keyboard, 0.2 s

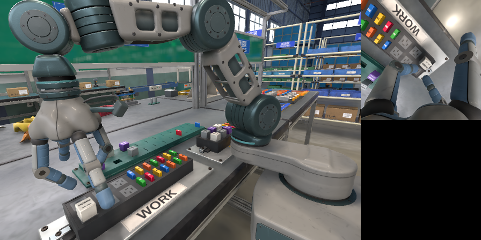R -205 199 297, 0 100 0, -68 0 -73, 21, tips 0 -22 157, 117 0 144, 0 19 156, -113 0 147. Base. Camera 326, -1 29 96, 100 4 0

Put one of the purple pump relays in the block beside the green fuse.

> a14 r2 w37 z23 thumb 0 -1 0 middle 0 1 0 ring -5 0 -5
